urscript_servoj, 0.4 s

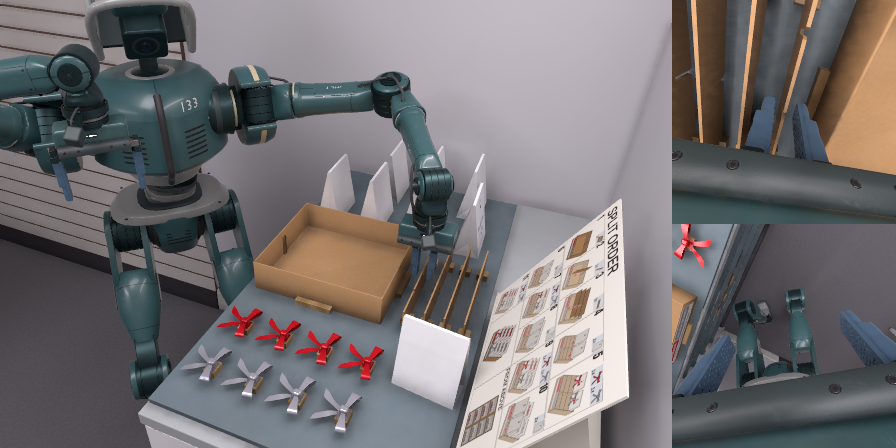R joints 129 39 -93 114 -53 97 -103, 330 -123 307, 0 0 -100, 0 -100 0, 110. L joints 109 64 -124 82 -79 76 -31, 485 449 70, 0 0 -100, -70 -71 0, 20. Torso joints 333. Base. Camera 1239 -61 778, -77 32 -55, 37 93 1
servoj([2.2564, 0.6790, -1.6290, 1.9970, -0.9289, 1.6871, -1.7998]) # right
rq_move(0) # right
servoj([1.9091, 1.1115, -2.1556, 1.4234, -1.3811, 1.3207, -0.5372]) # left
rq_move(208) # left
set_torso([0.333])
set_base([0.000, 0.000, 0.0000])

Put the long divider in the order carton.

servoj([2.2573, 0.6782, -1.6284, 1.9952, -0.9277, 1.6885, -1.8002]) # right
servoj([1.8749, 1.1165, -2.1189, 1.4198, -1.3966, 1.3241, -0.5359]) # left
set_base([0.000, 0.000, -0.0002])
